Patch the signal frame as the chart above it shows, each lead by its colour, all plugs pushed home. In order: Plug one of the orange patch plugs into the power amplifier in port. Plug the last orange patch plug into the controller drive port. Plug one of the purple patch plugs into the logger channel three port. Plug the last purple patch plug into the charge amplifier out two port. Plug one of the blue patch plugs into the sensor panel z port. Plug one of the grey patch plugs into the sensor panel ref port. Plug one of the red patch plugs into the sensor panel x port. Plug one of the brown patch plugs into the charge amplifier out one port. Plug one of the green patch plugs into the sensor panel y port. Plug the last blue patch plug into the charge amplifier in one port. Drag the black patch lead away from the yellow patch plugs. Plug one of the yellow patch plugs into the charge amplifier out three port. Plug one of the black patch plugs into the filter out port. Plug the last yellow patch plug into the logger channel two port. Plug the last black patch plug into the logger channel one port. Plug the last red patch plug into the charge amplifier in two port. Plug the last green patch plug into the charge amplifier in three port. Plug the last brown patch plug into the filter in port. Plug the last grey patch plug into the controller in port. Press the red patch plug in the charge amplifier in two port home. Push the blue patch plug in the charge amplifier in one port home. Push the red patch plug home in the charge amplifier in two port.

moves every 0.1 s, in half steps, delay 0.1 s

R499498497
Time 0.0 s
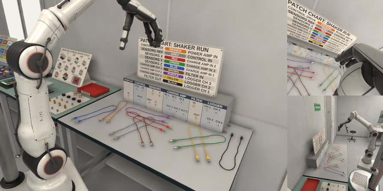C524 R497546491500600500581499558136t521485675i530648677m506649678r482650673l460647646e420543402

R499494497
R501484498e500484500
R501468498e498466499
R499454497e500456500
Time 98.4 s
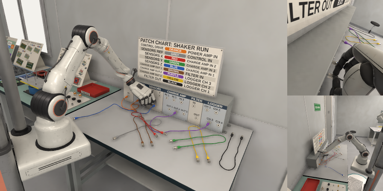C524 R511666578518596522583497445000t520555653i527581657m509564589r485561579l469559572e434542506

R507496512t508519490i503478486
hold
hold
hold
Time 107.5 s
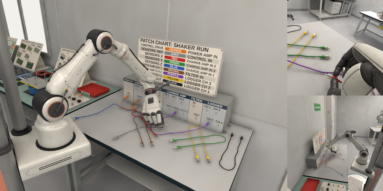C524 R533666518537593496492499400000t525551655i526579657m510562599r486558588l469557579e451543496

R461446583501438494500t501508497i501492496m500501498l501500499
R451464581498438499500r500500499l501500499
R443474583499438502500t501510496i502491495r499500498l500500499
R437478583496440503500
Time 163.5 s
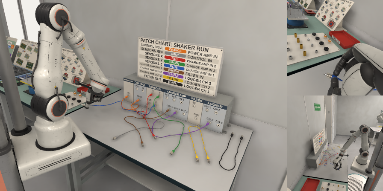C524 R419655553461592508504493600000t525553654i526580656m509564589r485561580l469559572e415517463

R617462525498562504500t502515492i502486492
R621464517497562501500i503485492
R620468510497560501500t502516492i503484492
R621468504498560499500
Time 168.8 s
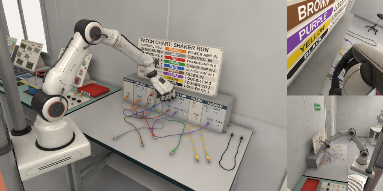C524 R540648560506596529583511446000t522553654i527580657m509564589r486561579l469559572e443534489

R508494511t505521489
hold
hold
hold
R502498501t505516492i501484491
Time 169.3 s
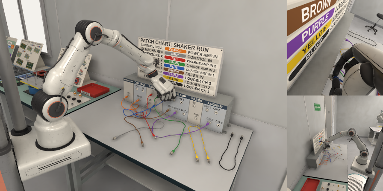C524 R540647560506596529583511445000t520553654i528580657m509564589r486561579l469559572e444535489

R500498496t502506497i500494497
R498500495t500499500i501500500
Ri502501500
Rt500498500i501503500
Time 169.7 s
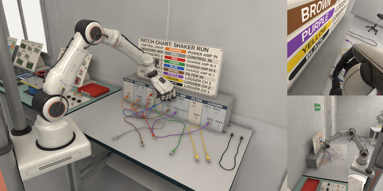C524 R540647560507595529583511446000t520553654i527580657m509564589r486561579l469559572e443534489

Rt500497500i500503500
Rt501494500i499506500m500499502r500499502l500499502
Rt503494500i498504500m500499508
Rt503497500i498503500m500497511r500497508l501497507
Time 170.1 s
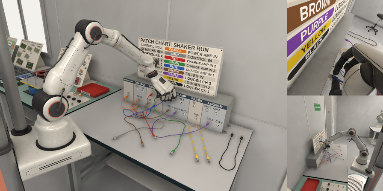C524 R540648560506595529583511446005t521548654i528585657m510563590r486561580l469559573e443534489

Ri498501500m499498511r500498505l501498504
R499496497t501501500m499500508r500498509l501498508
Rr500499507
Rm500501503r500499507l501499506
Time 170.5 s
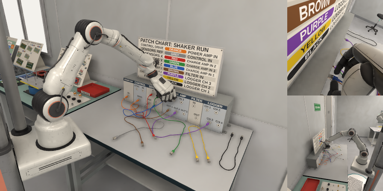C524 R540647560506595529583511446007t524546654i525587657m509561603r486558589l469556580e443534489

R498498495r500500503
R494494490
R490488484
R485474477
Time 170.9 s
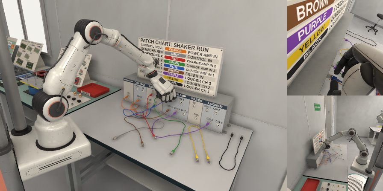C524 R539647559506595529583511446007t524547654i525587657m509562605r486557593l470555584e442533487

R480462472
R479468470
R478486467
R470494456
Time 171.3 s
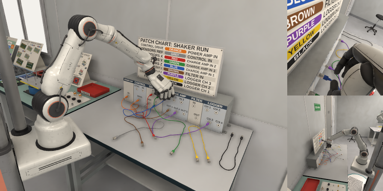C524 R535641553507595529583511446007t524547654i525587657m509562605r486557593l470555584e437528481

R461490443
R460488440
R466492447
R480496468
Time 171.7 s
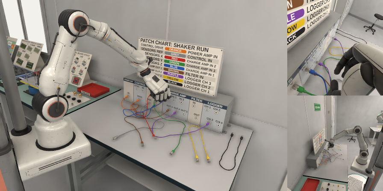C524 R528639542507595530583511446007t524547654i525587657m509562605r486557593l470555584e429522473

hold
R498498499
hold
R498498499
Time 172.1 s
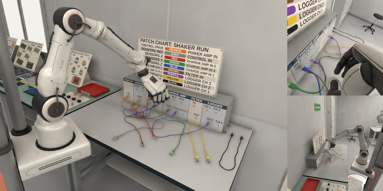C524 R526639539507595529583511446007t524547654i525587657m509562605r486557593l470555584e429521472

B502495500
B504487500
B507477500
B511468500
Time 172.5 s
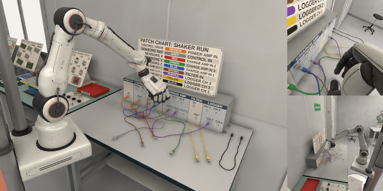C524 R529639537507595529583511446007t524547654i525587657m509562605r486557593l470555584e433522469

B514460500
B516453500
B517448500
B519443500
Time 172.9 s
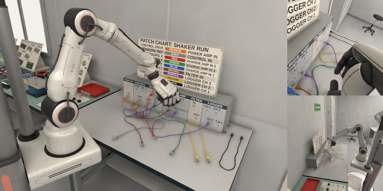C524 R545639526507595529583511446007t524547654i525587657m509562605r486557593l470555584e450522456

B520439500
B521435500
B521436500
B521437500
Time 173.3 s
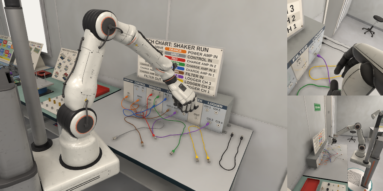C524 R568639508506595529583511446007t524547654i525587657m509562605r486557593l470555584e474522439

B521439500
B520441500
B518447500
B516452500
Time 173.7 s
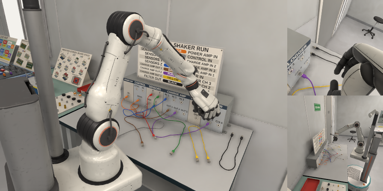C524 R588639494506595529583511446007t524547654i525587657m509562605r486557593l470555584e491522427

B513459500
B511467500
B508476500
B505485500
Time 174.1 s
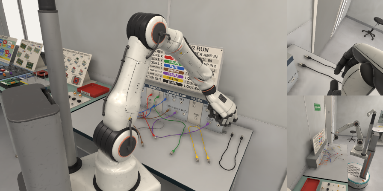C524 R605639482506595529583511446007t524547654i525587657m509562605r486557593l470555584e508521414

B502494500
hold
hold
R519504485501486494500
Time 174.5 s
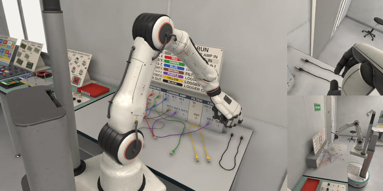C524 R607639480506595529583511446007t524547654i525587657m509562605r486557593l470555584e509522413

R539508470504472488500
R547508459505462485500
R546506456504456482500
R541506449504454484500
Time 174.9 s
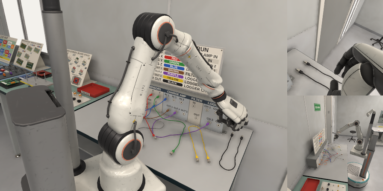C524 R614640476507594532592506462007t524547654i525587657m509562605r486557593l470555584e510521409

R531502446504454484500
R522498442504452484500
R512496439502450487500
R504498433499448488500
